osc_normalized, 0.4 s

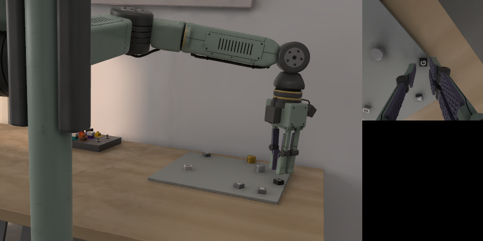R 691 -334 777, 0 1 -100, -69 -72 0, 25. Base. Camera -241 -390 1027, 94 30 -18, 32 -95 6

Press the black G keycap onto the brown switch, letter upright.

[0.000, -0.006, -0.022, 0.000, 0.000, 0.000, 0.58, 0.000, 0.000, 0.000]
